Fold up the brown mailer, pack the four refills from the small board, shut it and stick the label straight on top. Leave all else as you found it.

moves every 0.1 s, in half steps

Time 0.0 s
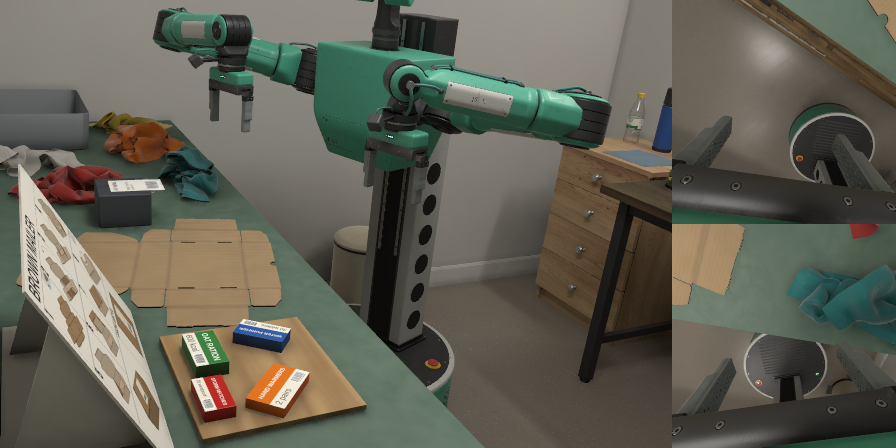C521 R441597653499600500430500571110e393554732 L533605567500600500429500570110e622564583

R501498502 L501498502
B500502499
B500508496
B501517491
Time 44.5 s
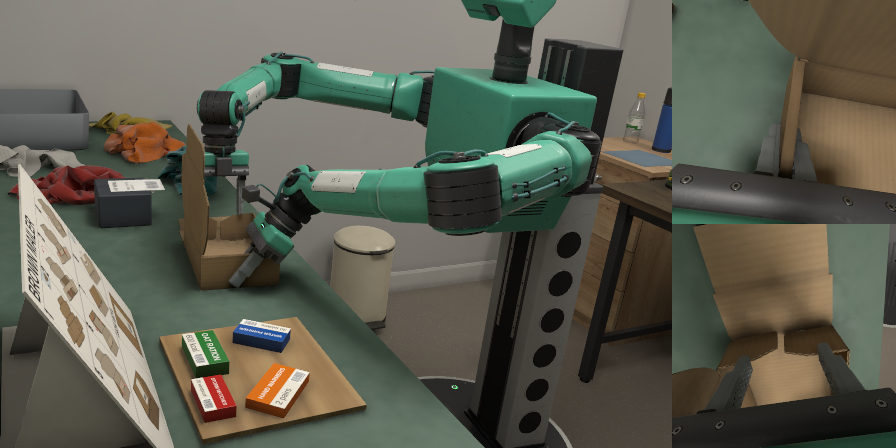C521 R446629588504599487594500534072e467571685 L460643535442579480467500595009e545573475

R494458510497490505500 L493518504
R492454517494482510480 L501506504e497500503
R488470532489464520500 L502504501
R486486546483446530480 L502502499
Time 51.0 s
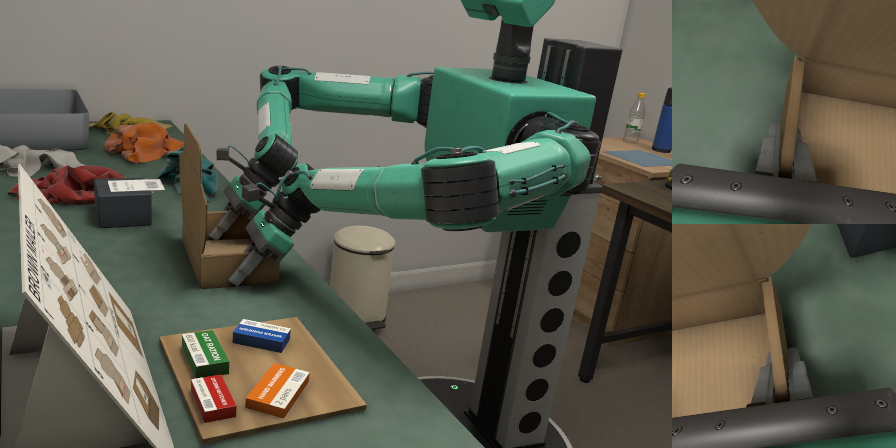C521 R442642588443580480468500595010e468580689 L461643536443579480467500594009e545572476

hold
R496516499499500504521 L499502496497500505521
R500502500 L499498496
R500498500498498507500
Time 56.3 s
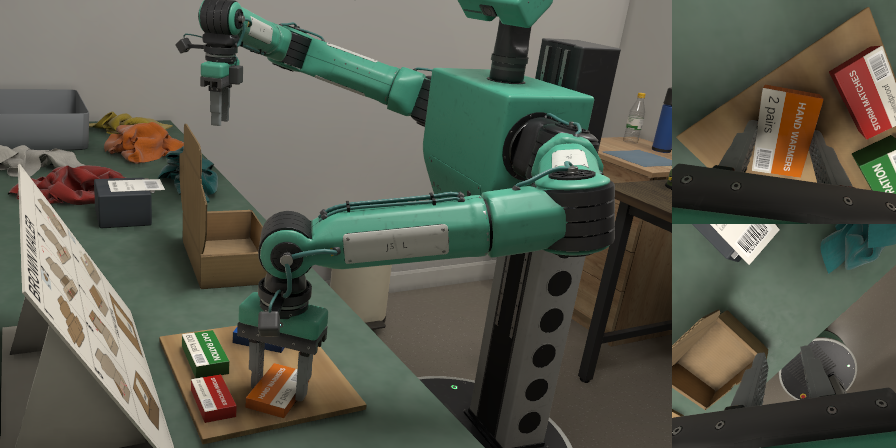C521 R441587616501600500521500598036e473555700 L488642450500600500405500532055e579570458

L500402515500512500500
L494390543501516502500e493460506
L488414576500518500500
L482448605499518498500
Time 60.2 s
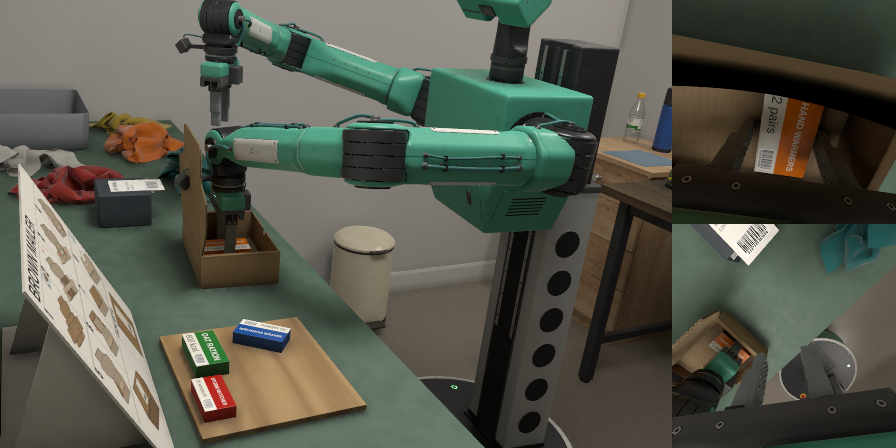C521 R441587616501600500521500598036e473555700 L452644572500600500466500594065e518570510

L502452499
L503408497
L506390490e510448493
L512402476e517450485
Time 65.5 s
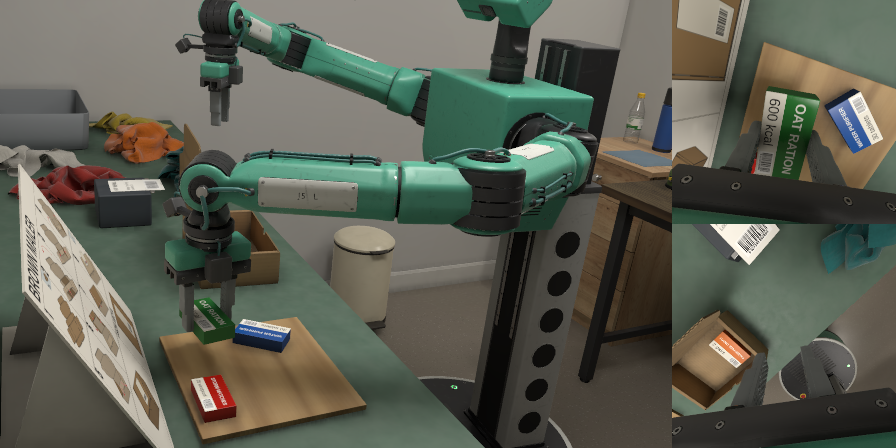C521 R441587616501600500521500598036e473555700 L460626470500600500582500558047e553568470

L524450599499454498500
L531480618500454500500
L539494624500450500500e504488499
L544494627502444499500e499486502
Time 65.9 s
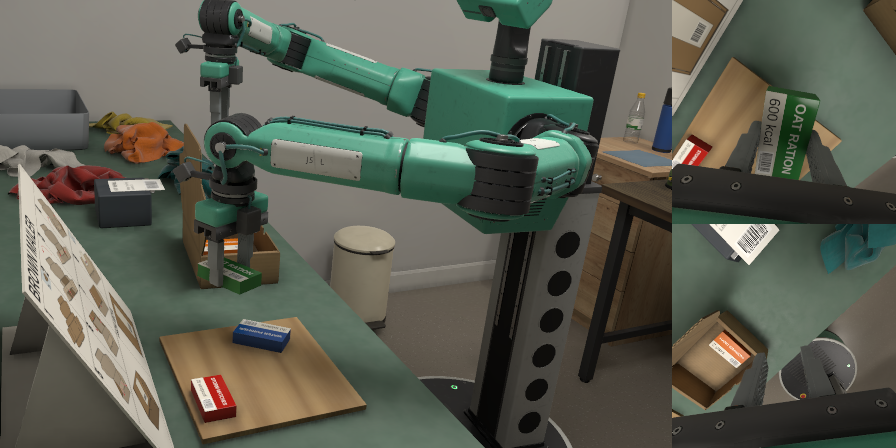C521 R441587616501600500521500598036e473555700 L466620494500600499556501583047e556564469

L540494628502438499500e488488510
L528498629501432498500e467490524
L503498630501426498500e445488540
L480498628502426499500e430486555
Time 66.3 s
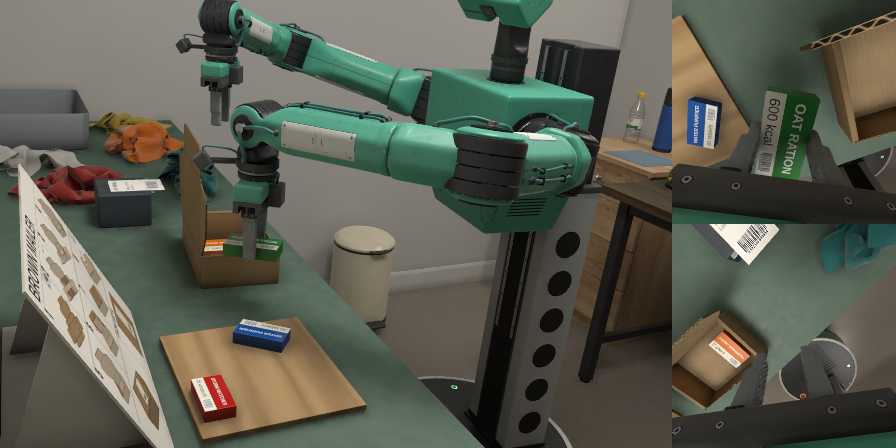C521 R441587616501600500521500598036e473555700 L471619520500600500510500600047e550560474

L463498627500430500500e421488568
L453502621500436500500e418496577
L456518610500460500500e426508575
L466540595e439520565
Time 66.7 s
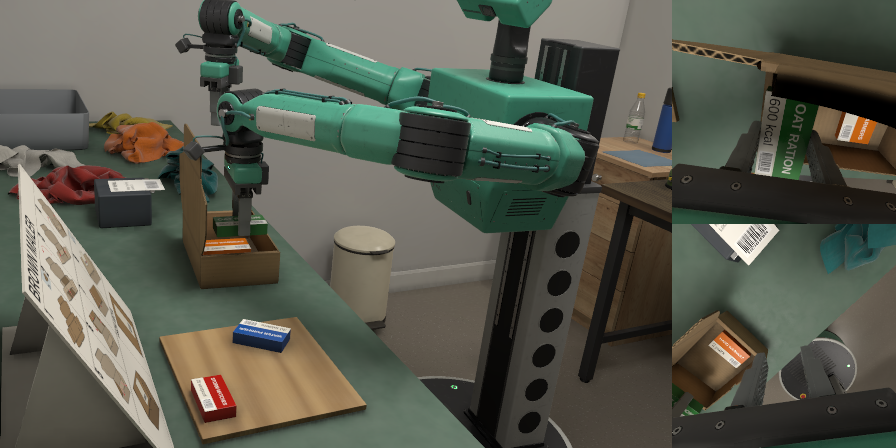C521 R441587616501600500521500598036e473555700 L462621546501600500467501594047e534559489

L482570555e459536541
L495590518e481548514
L502592499e490550503
L503574497e494540502
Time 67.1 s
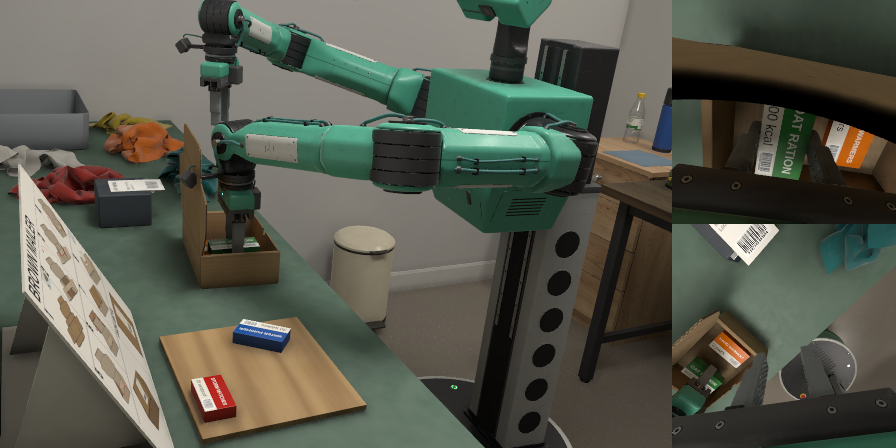C521 R441587616501600500521500598036e473555700 L459638553501600500467500594047e528567494

L504542499501500502500
L502512499501500502511
hold
hold
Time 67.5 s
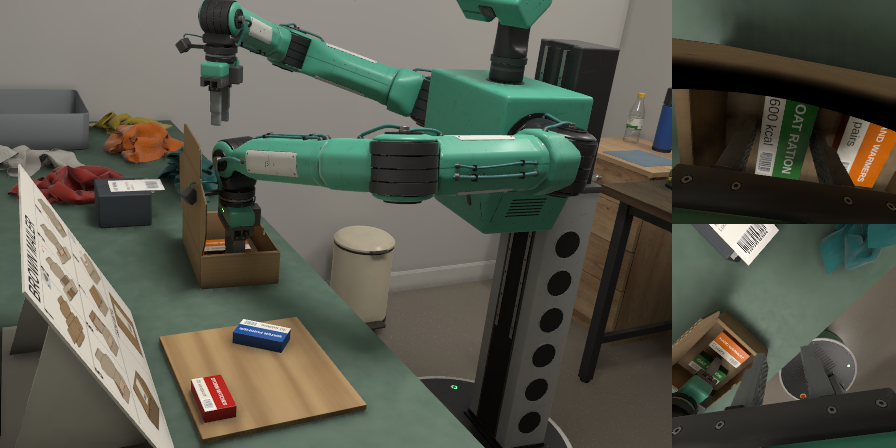C521 R441587616501600500521500598036e473555700 L459644553500600500467500594058e528570494

hold
hold
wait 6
L501456498
L503414497
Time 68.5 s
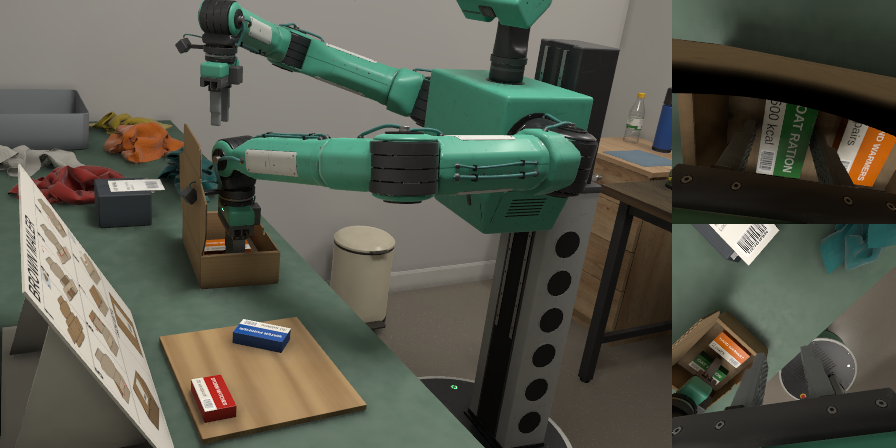C521 R441587616501600500521500598036e473556700 L459641553500600500467500594058e528569494

L505394495e510450497
L508404485e513452494
L519432449
L531464410500504500500
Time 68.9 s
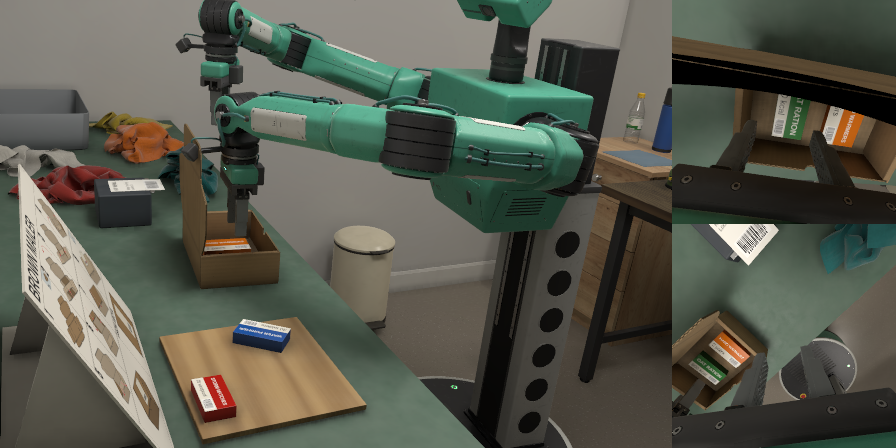C521 R441587616501600500521500598036e473555700 L461622548500600500467500594058e533559490

L536486386502516499500
L537494381500528500500e567506435
L535498382500532500500e567506442
L534498384500534500500e564508449
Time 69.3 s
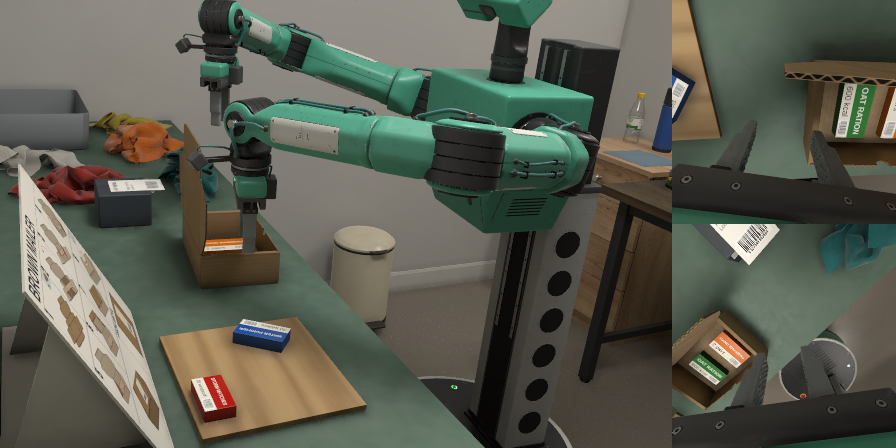C521 R441587616501600500521500598036e473555700 L468620523500600501483499599058e548560475

L534500384499534498500
L536500384498532501509
L535498382498530501500
L535502388500528500511e554508470
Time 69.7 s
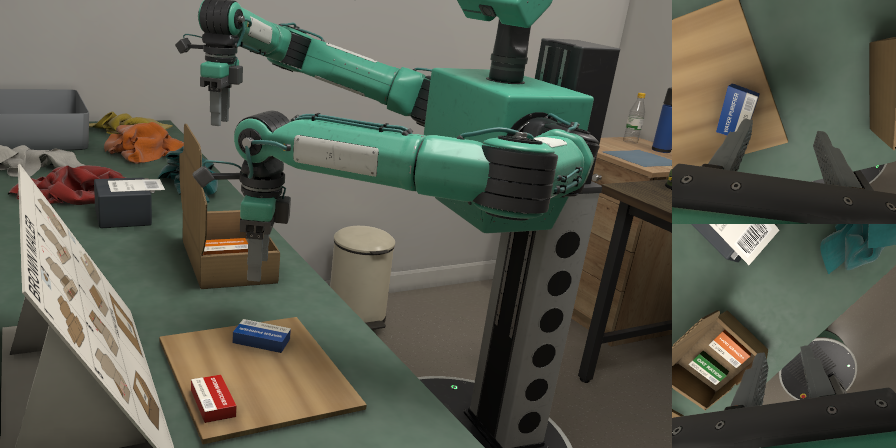C521 R441587616501600500521500598036e473555700 L476620498500600500507500600067e562563466

L528526409500526500500
L520548432498522501500
L511538464498514499500
L504512491
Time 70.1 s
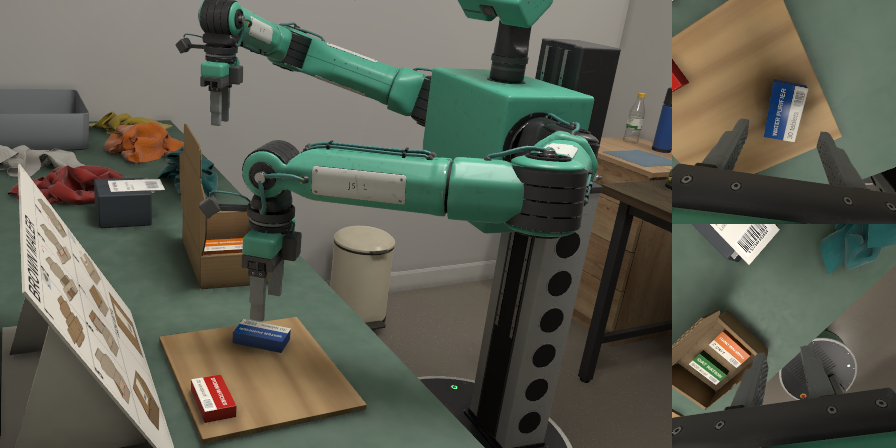C521 R441587616501600500521500598036e473555700 L480628483500600500523499597075e570567462

hold
hold
L502498501
hold
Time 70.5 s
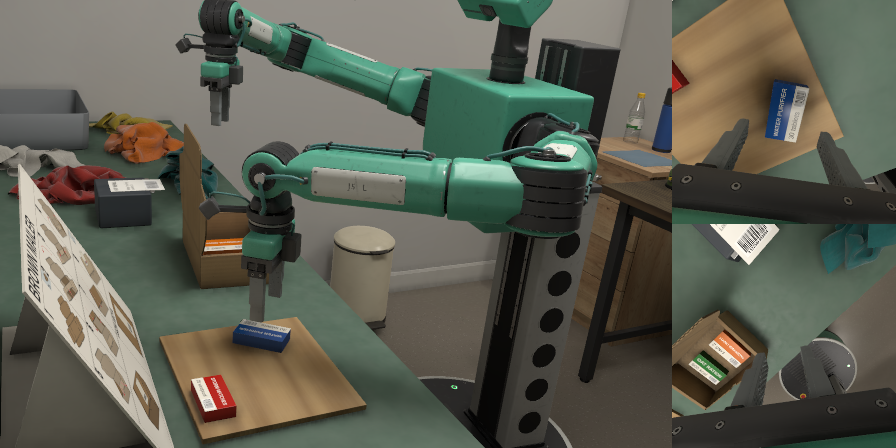C521 R441587616501600500521500598036e473555700 L480628483501600500523500597075e570566462

hold
L501498504
hold
L501498502
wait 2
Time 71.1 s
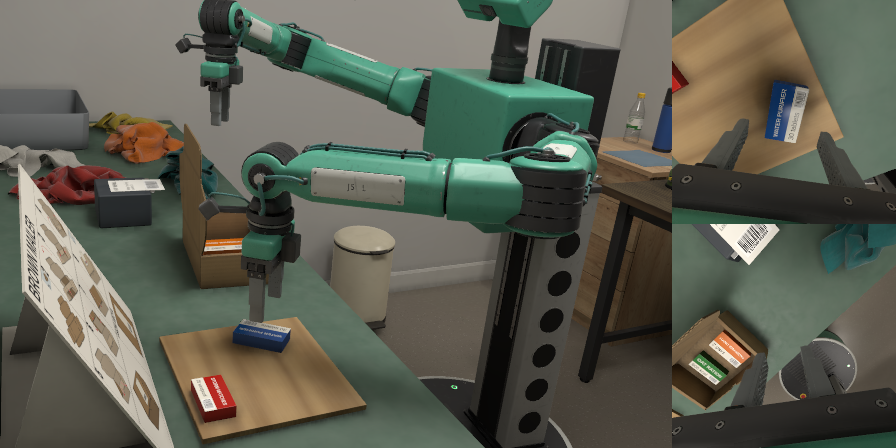C521 R441587616501600500521500598036e473555700 L480628483501600500523500597075e570567462

L499530502501500502494
L497560505
L499568504
L499554502500502500500
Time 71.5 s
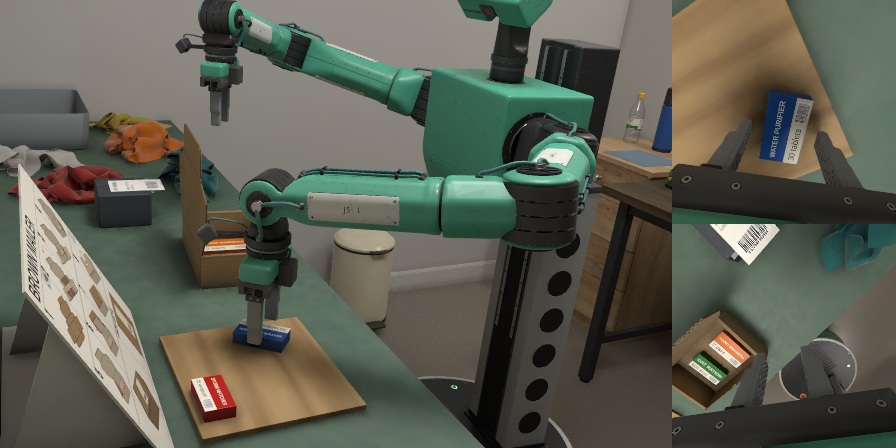C521 R441587616501600500521500598036e473555700 L479639484500600500523500597069e569571462

L501530502
L502508501500500500500e491496505
Re499496496 Le495494505
L502496501500500500469
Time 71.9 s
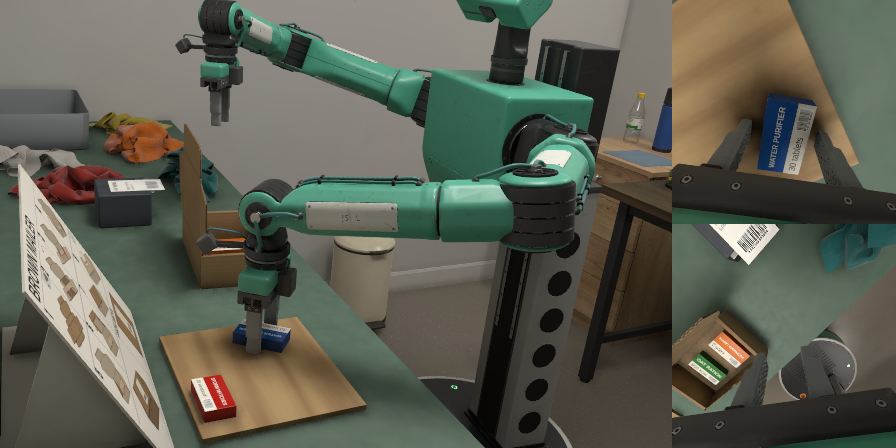C521 R441587616501600500521500598036e473555700 L479642484500600500524500597069e568572462

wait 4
L501498502500500500493
L501498502500500500504
hold
hold
hold
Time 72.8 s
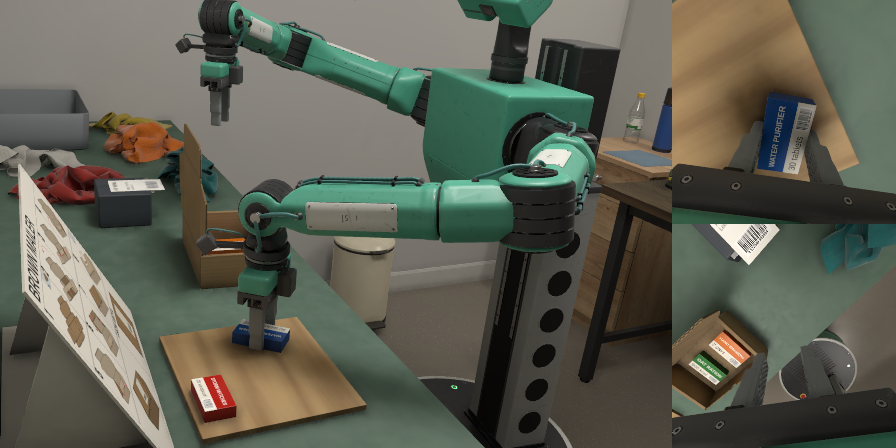C521 R441587616501600500521500598036e473555700 L479642484500600501524499597043e568572462

hold
hold
hold
L501496502
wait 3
L503446503498494501500
L500400508500490500500
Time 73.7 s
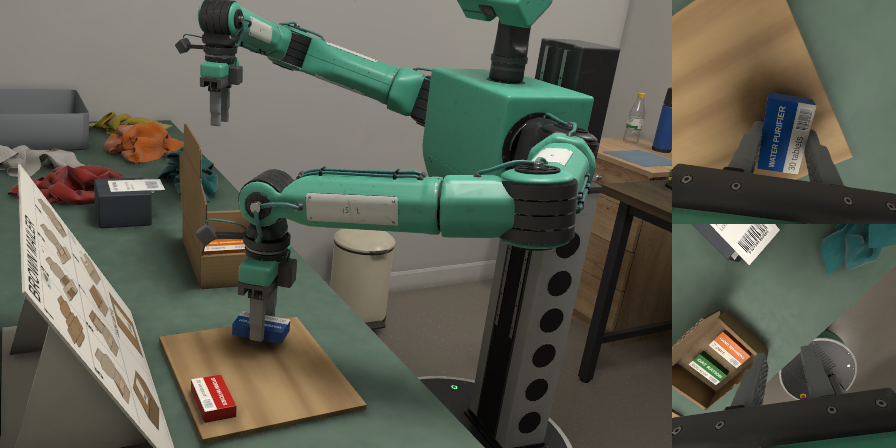C521 R441587616501600500521500598036e473555700 L479635484500600500521500598043e568571462

L491390536500488500500e481454514
L482416569500486500500
L472450601500486500500
L469482617499484498500
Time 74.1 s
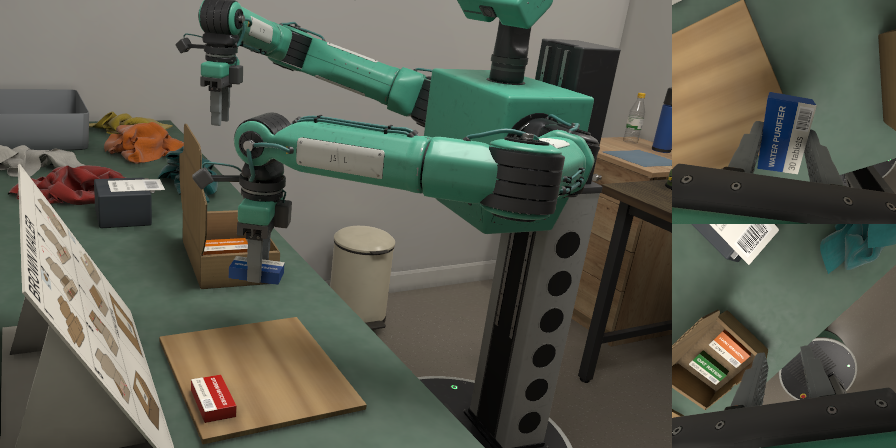C521 R441587616501600500521500598036e473555700 L475620500500600500511500599043e563563466

L466498624499480498500e424490546
L467496626500474500500e422486553
L467494626501472502500e425488557
L467496626501470502500e424492563
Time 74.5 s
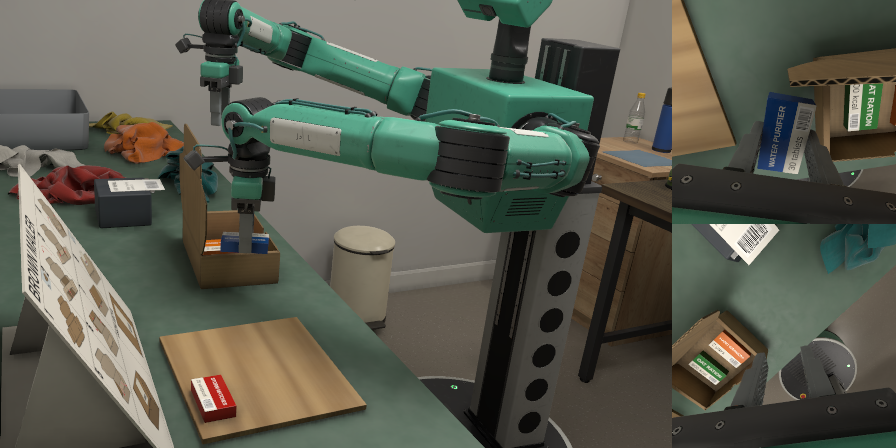C521 R441587616501600500521500598036e473555700 L467620526500600500492500600043e547560476

L466496624500470500500e426494569
L466496624502472499500e427496574
L467496626502474501500e429496580
L466498624501478502500e431498588
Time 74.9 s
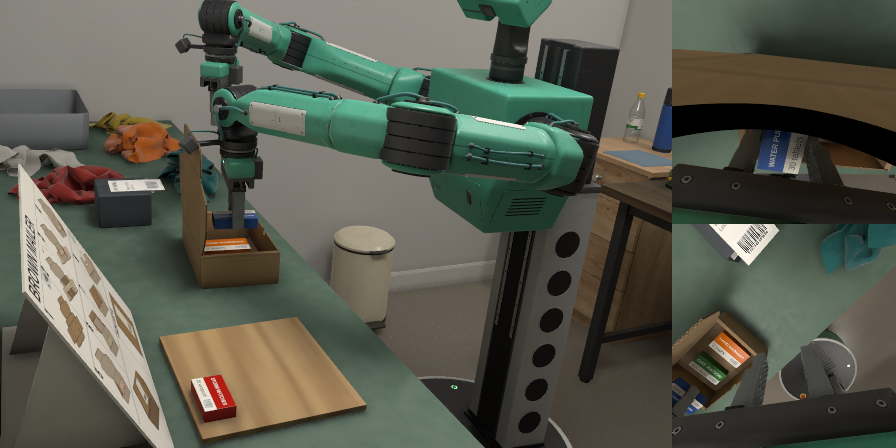C521 R441587616501600500521500598036e473555700 L459619553501600500472500596043e531558492

L466504622501486502500e436504591
L467516613500492500500e441516592
L479550572e459532561
L492582531e478546527
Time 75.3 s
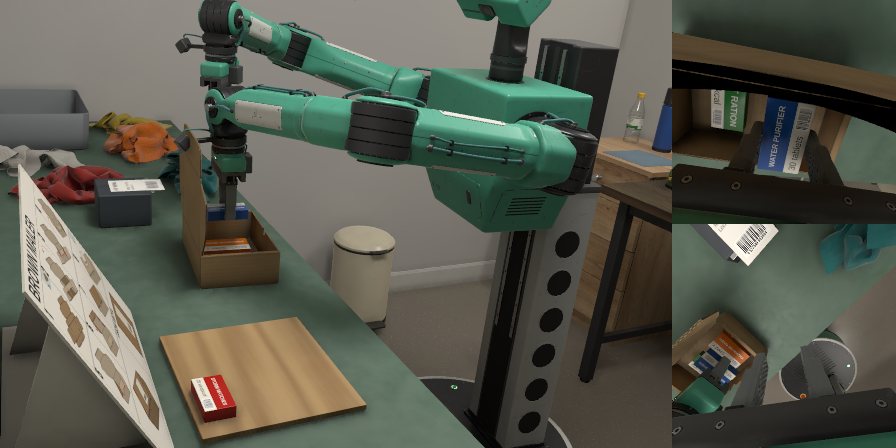C521 R441587617501600500521500598036e473555700 L452627572501600500466501594043e519560509

L500588506e490550507
L502572499e493544504
L503540497e498522501
L504512499501500502511e498510501
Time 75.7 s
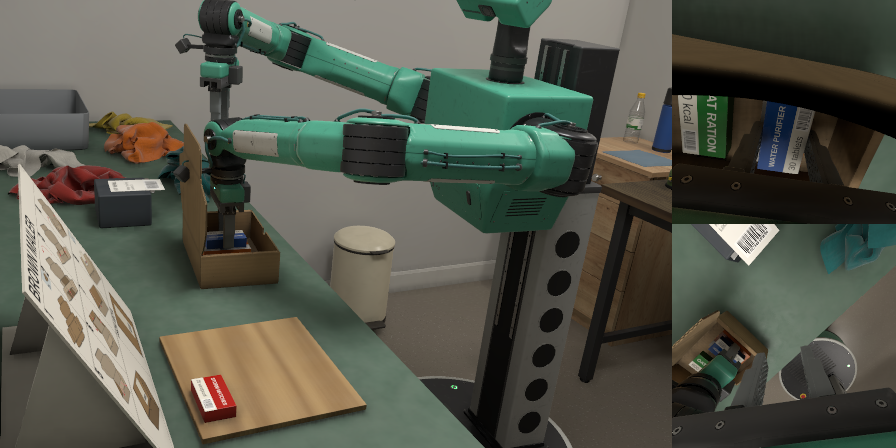C521 R441587616501600500521500598036e473555700 L452640573501600500467500594046e518568510

hold
hold
hold
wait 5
L503498497
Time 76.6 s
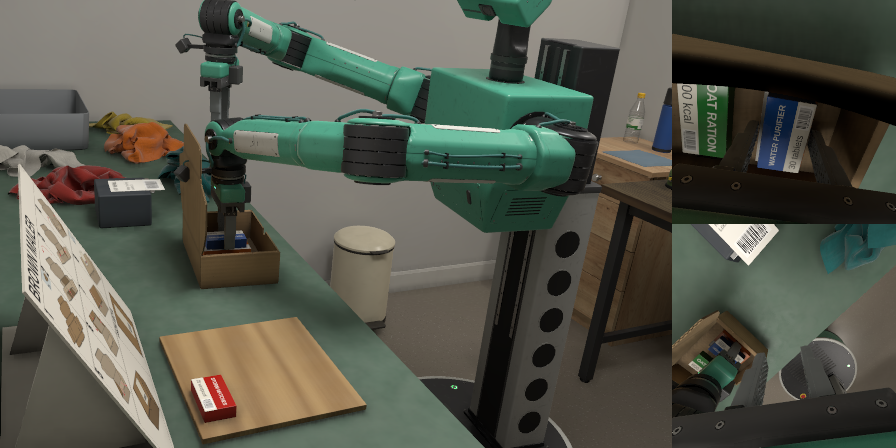C521 R441587616501600500521500598036e473555700 L452640573500600500467500594054e518568510

hold
hold
hold
L502452499
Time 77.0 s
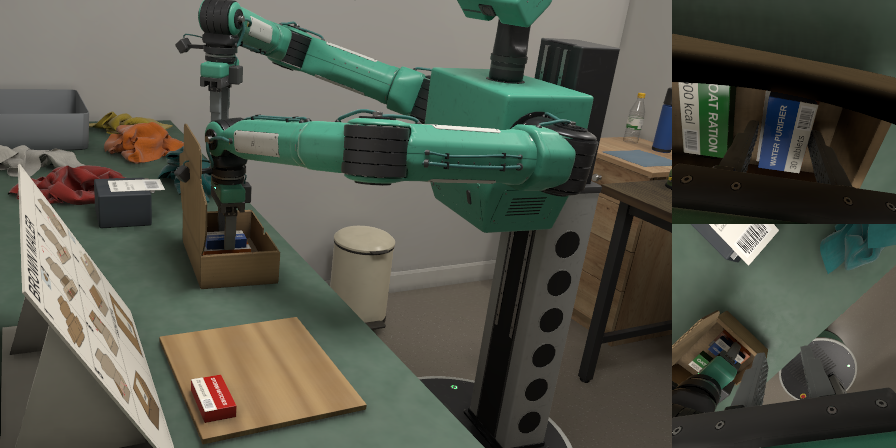C521 R441587616501600500521500598036e473555700 L452640572500600500467500594054e518568509

L504408493
L512400468e519450478
L524426437500502500500e531460456
L533456403500510500500e545480431
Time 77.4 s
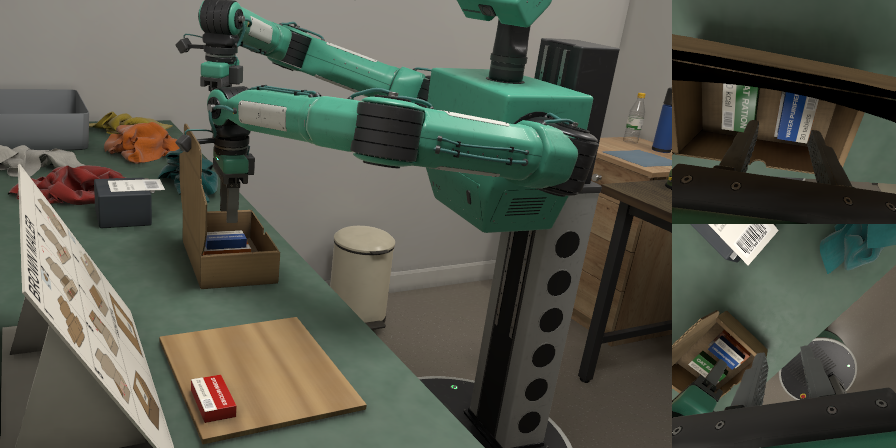C521 R441587616501600500521500598036e473555700 L454622566500600500467500594054e523559504

L539482381500520500500e557500415
L540496368500526500500e565506413
L538496369500532500500e568510418
L532496369499540498500e565512430
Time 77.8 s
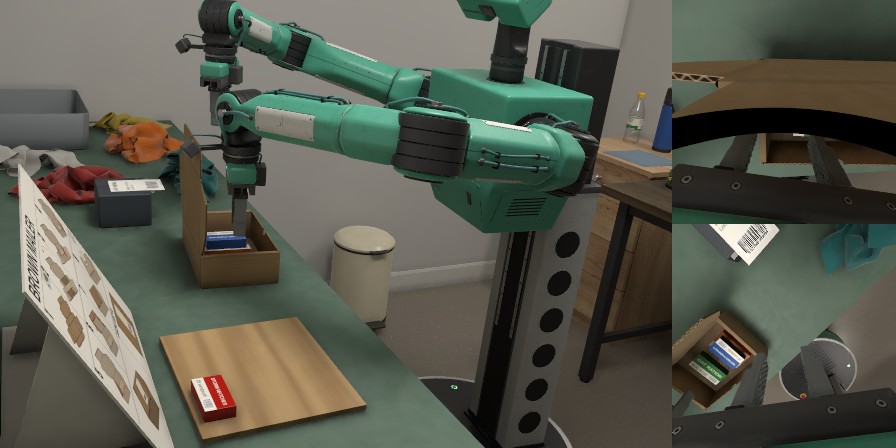C521 R441587616501600500521500598036e473555700 L462620540499600500485500599054e537559485

L525498368499548498500e564514438
L514498367500556500500e553514452
L506496365500562500500e549518459
L502494366498562501500e541516468
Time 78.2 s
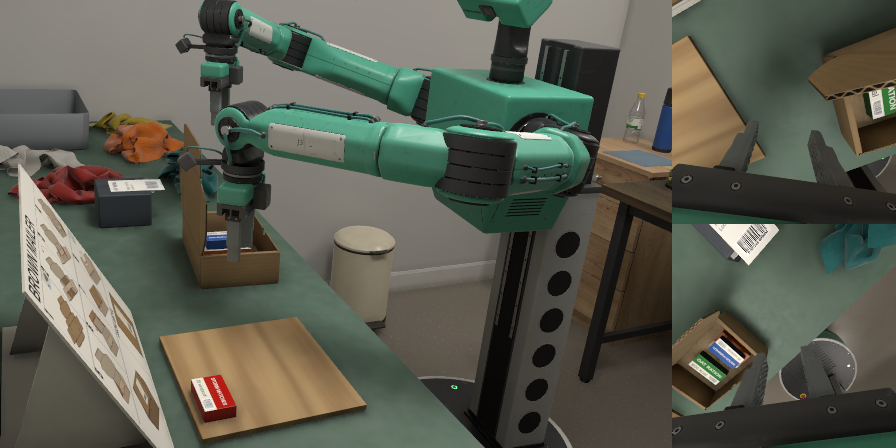C521 R441587616501600500521500598036e473555700 L466620511500600501525499597054e550562473

L502494366498560501500e536514473
L504496366500558500500e529512479
L504496366500554500505e523510485
L504498366499550502500e516510489
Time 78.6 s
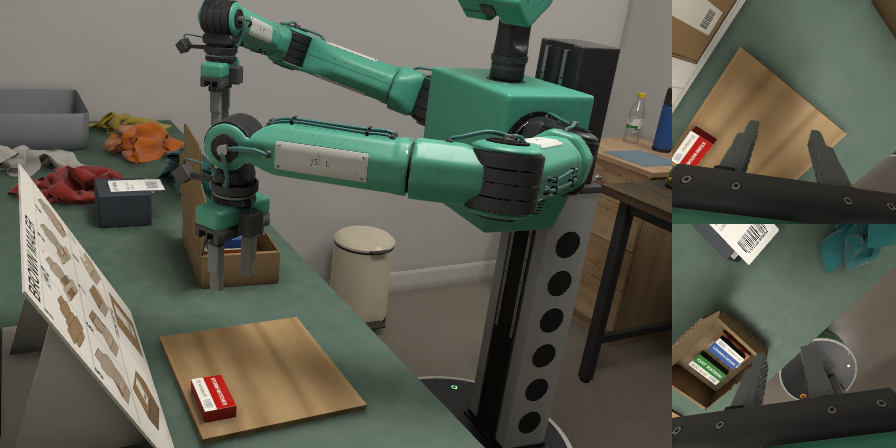C521 R441587616501600500521500598036e473555701 L467619482501600501563499578059e558564468

L502500368499546502509e505512495
L502502368498542501500e494512502
L502508373498538501504e486510508
L503534393498538501500
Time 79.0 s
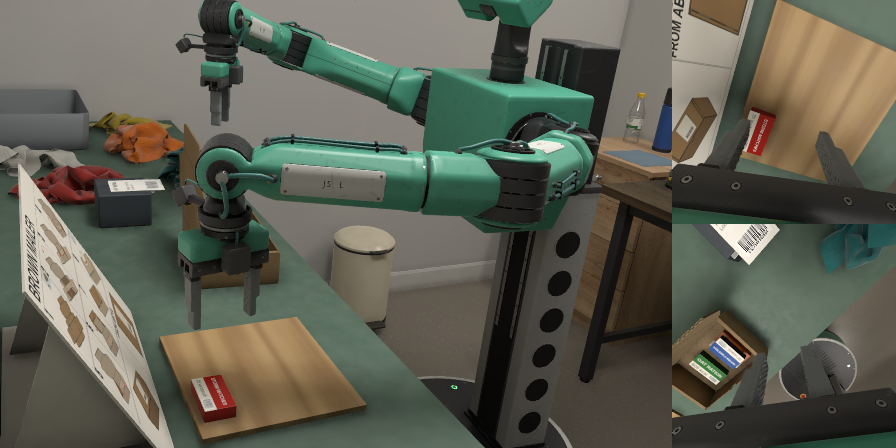C521 R441587616501600500521500598036e473555700 L467620454501600501584499555072e559566467

L502554420498538501500
L501542458498524501500
L499514490
L499498504
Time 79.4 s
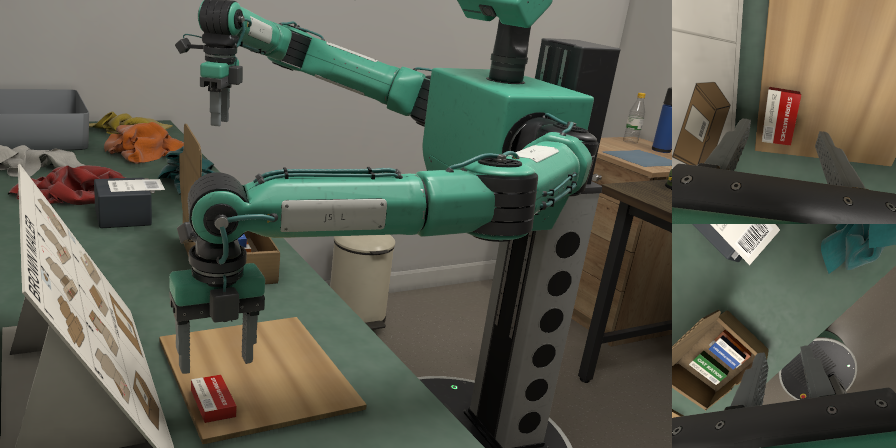C521 R441587616501600500521500598036e473555700 L468628442501600501592499539072e557571468

hold
L501504502498500501494
L499530496
L500556492500498500500
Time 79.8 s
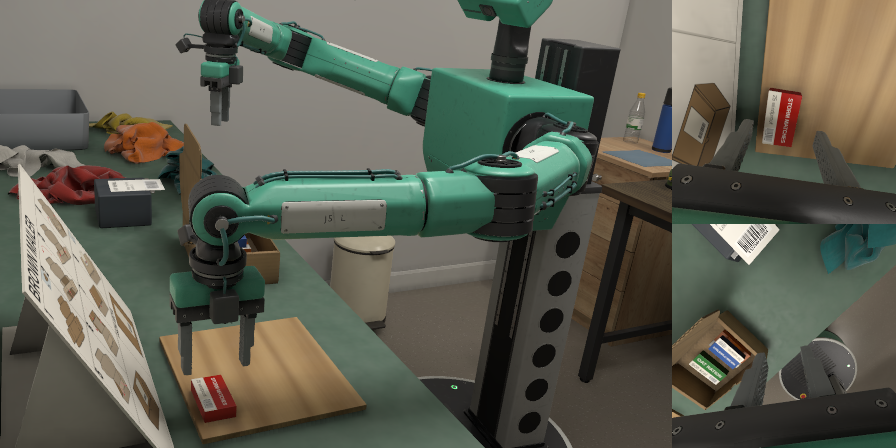C521 R441587616501600500521500598036e473555700 L467631442501600500592499539066e556572468

L500562494
L502552499501498502500
L502528501
hold
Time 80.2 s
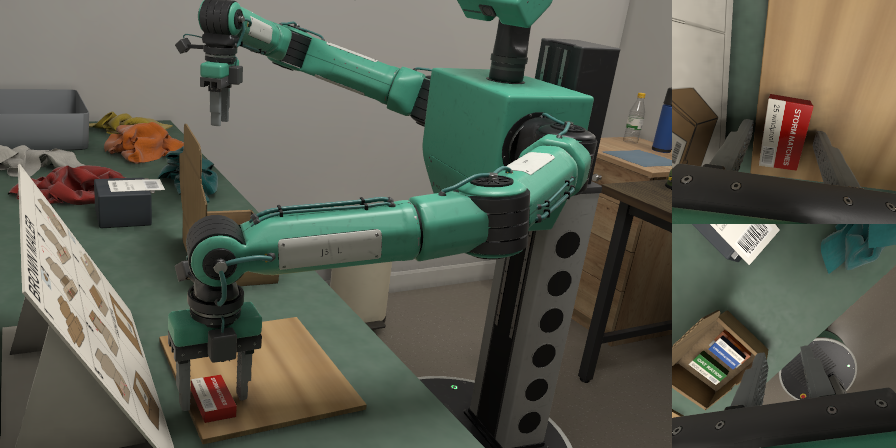C521 R441587616501600500521500598036e473555700 L467642441500600501591500540066e556577468

hold
L503498503498500501469
hold
L501496502500500500500
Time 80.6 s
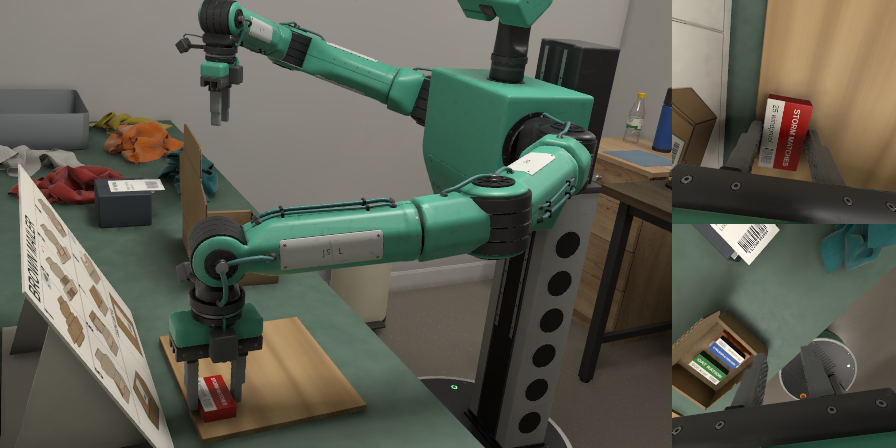C521 R441587616501600500521500598036e473555700 L467642441500600500592500540041e556577468

L501496502
hold
L503498503500500500493
hold
L502496501500500500504
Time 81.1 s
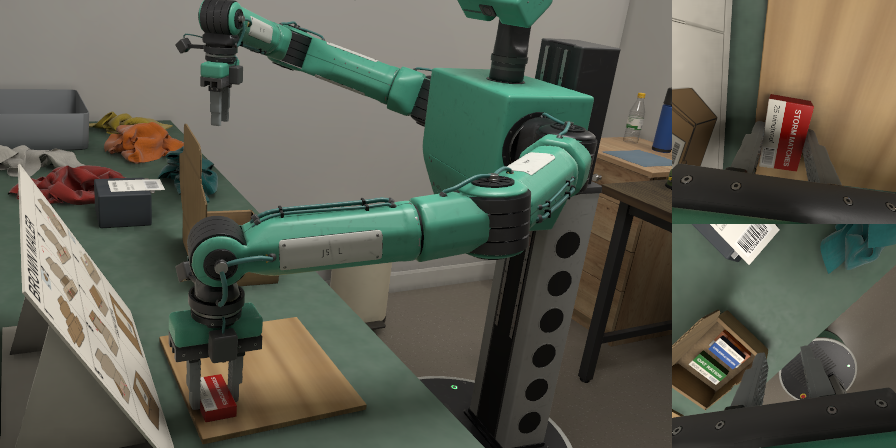C521 R441587616501600500521500598036e473555700 L467642441500600500591500540040e556577468

hold
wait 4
L501498504
L502498506
hold
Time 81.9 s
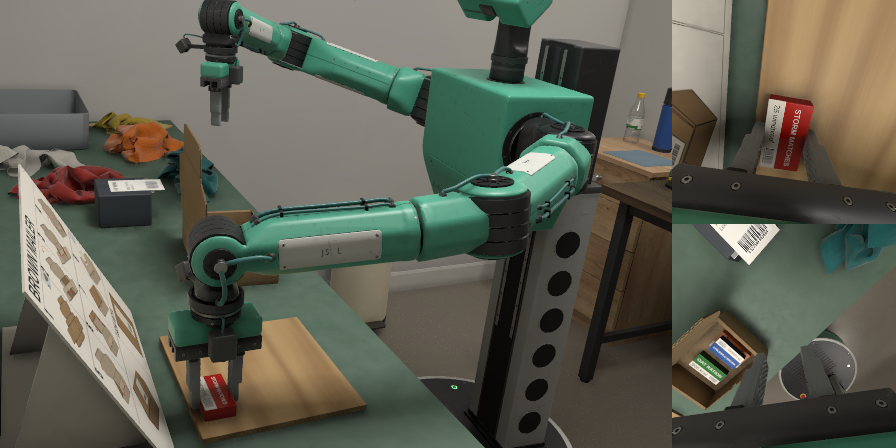C521 R441587616501600500521500598036e473555700 L467642442500600500592500540040e556577468

hold
hold
L502446506500476500500e491472505
L502398516500452500500e501450502
L505386546500438500500e508448498
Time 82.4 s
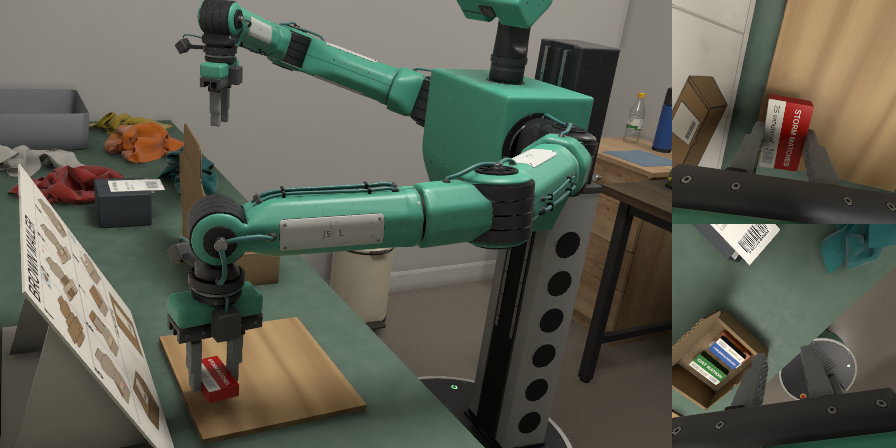C521 R441587616501600500521500598036e473555700 L467632443500600500583500556040e557572468

L506414581499432498500e514462498
L508450608499434498500e510472497
L508482624501442498500
L506496633502460499500
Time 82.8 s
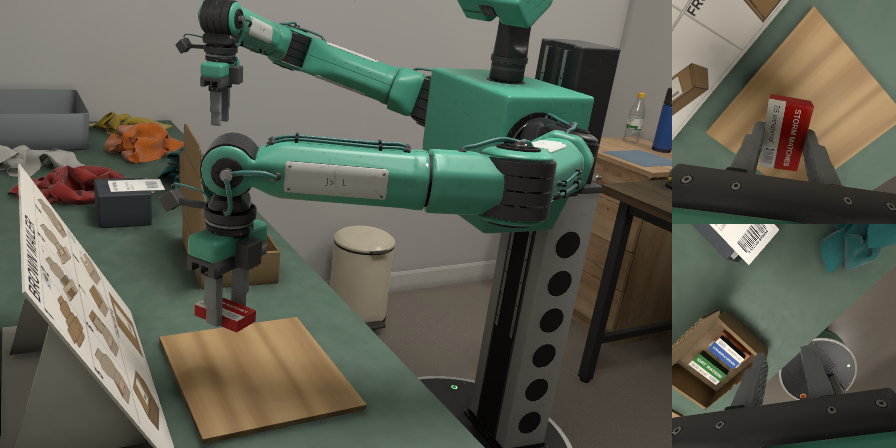C521 R441587616501600500521500598036e473555700 L468620463500600500549500587040e561565466

L504496634502476499500
L503496634502486499500e475490515
L501498635502486499500
L497496636500470500500
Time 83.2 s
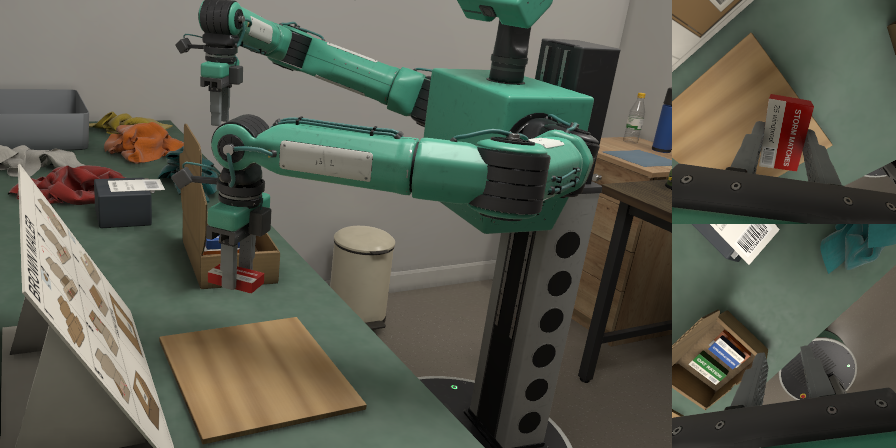C521 R441587616501600500521500598036e473555700 L468620491500600500536500593040e558563468

L494496635500452500500
L492496633502444499500e443484541
L491498631502444499500
L489496632502444499500
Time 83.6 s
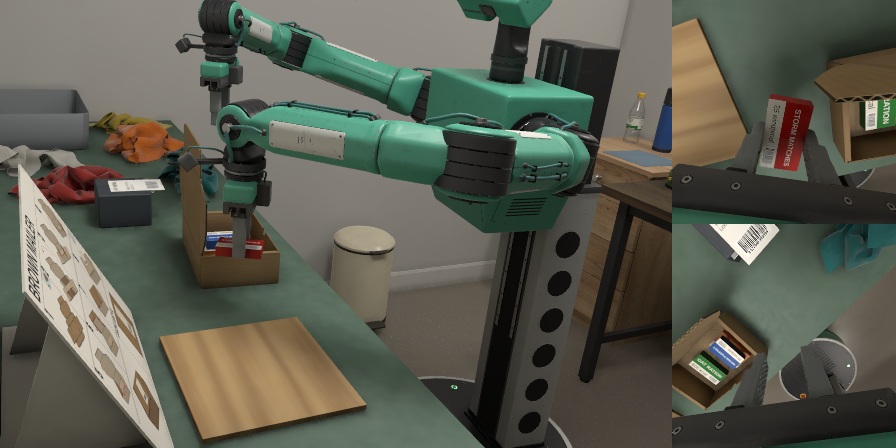C521 R441587616501600500521500598036e473555700 L466619519500600500498500600040e547560476

L485498631500448500500
L478500629500460500500e428494570
L474510622500474500500e433496573
L479542587502486499500e447516556
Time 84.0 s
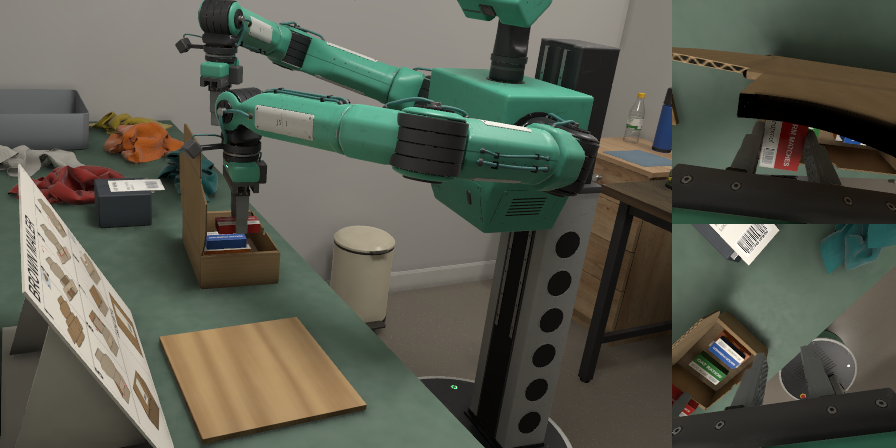C521 R441587616501600500521500598036e473555700 L461620546500600500469501595040e533559489

L489576549
L497586518
L501572504
L502540499
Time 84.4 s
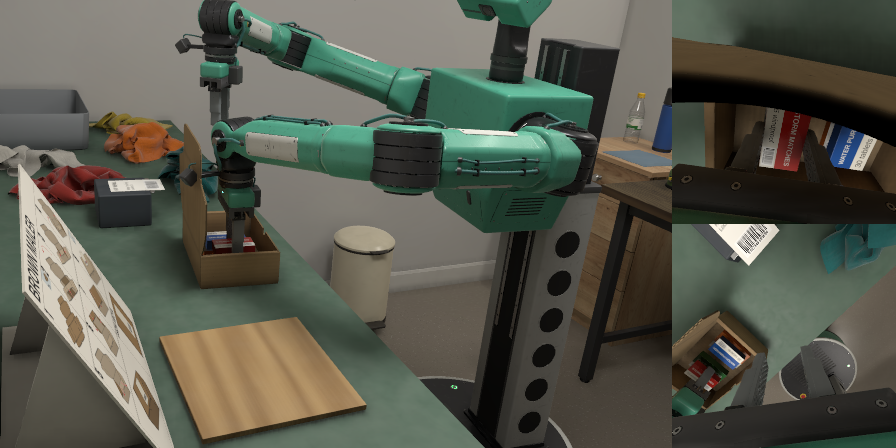C521 R441587616501600500521500598036e473555700 L459636553501600500467500594040e528567494

L504512499499500502511
hold
hold
hold
hold
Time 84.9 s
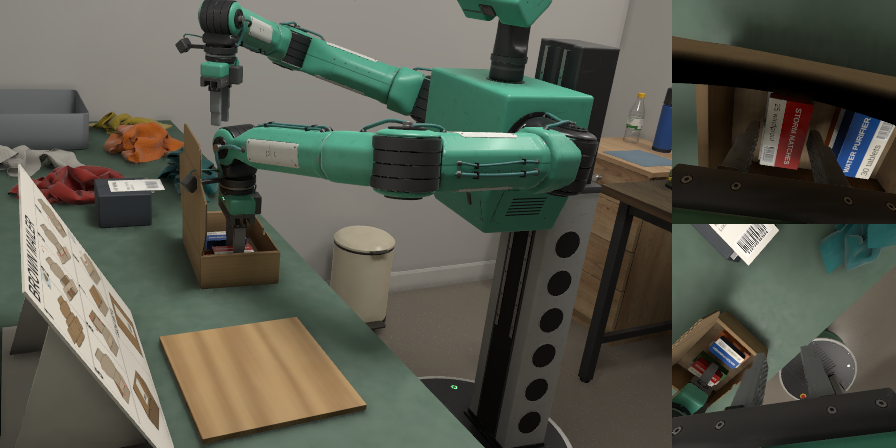C521 R441587616501600500521500598036e473555700 L459638553500600500467500594051e528568493

hold
L502498499
hold
L501500498
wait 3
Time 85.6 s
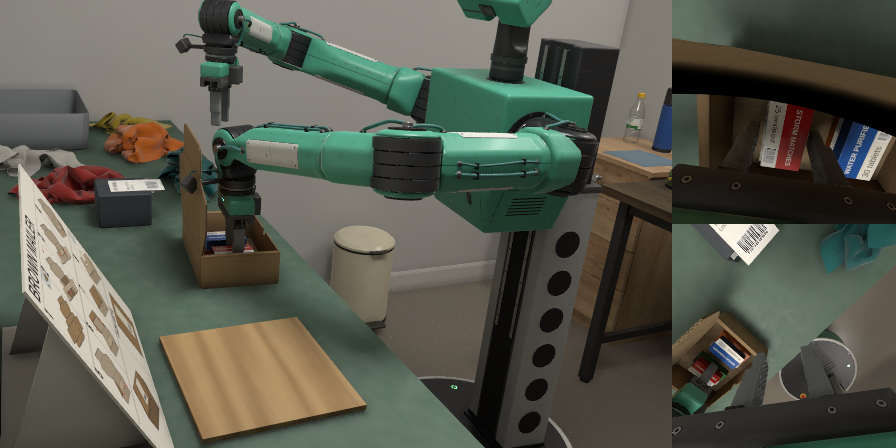C521 R441587616501600500521500598036e473555700 L459638553500600500467500594051e528568493

L502456499e502478501
L503416497500502500500e506458500
L508398485500512500500e513452494
R503494495500504500500 L515408471500522500495e522460483
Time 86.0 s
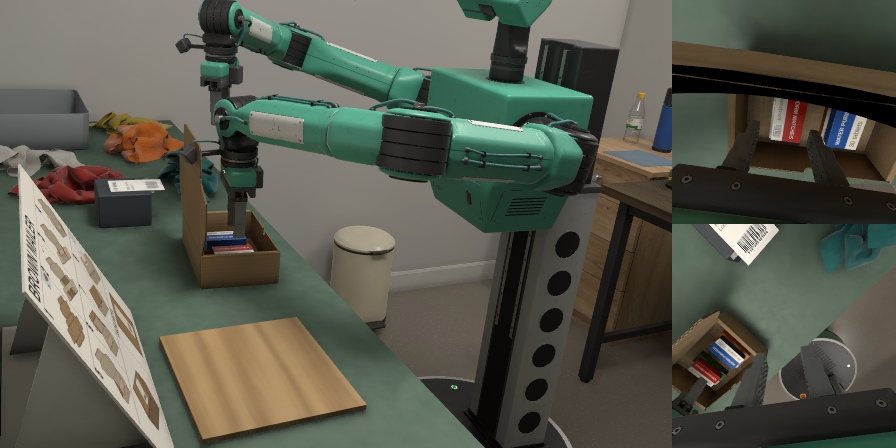C521 R441587616501600500521500598036e473555700 L460622550500600500472500596051e530561492

R501472466500522500500e498470465 L521420450502538499500
R499448438501542502500e499444436 L527430434502550499496
R500438419502554501500e499442415 L531438425500556500500
R496446414502556499500e499456407 L531438425500556500496
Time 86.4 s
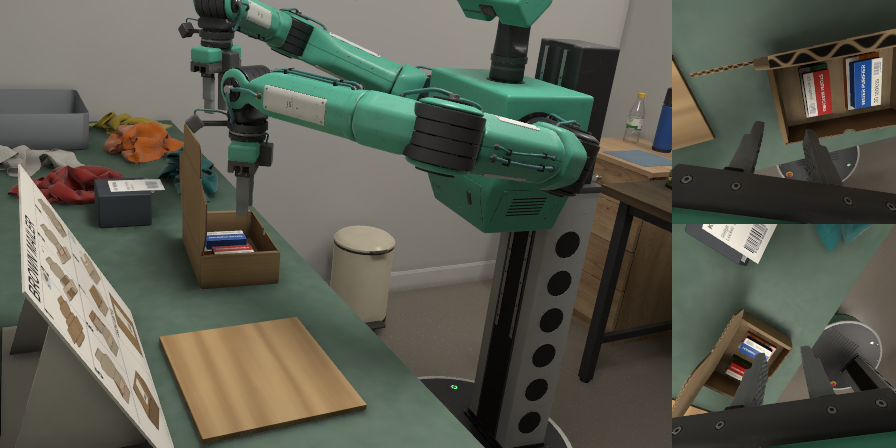C521 R440577603501600501550499586036e473545689 L465607537500600500508500600039e539555484

R488464412501556502500 L529438427500558500500
R482480407501556502503 L529436427500558500497
R479490404501556502500 L530436429498558501500
R479496404499554502500 L529442434498552501500
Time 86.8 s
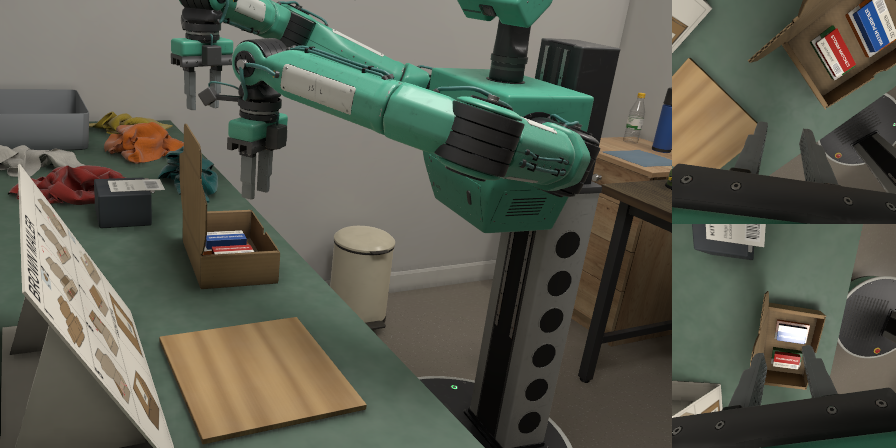C521 R436573583501600501581499558039e474540668 L471594521500600500549500587036e549553476

R477500405499554502500 L519462457499534498500
R479502412501550502500 L506486486499512498500
R487502447501530502500
R496502485499510502500 L502500506
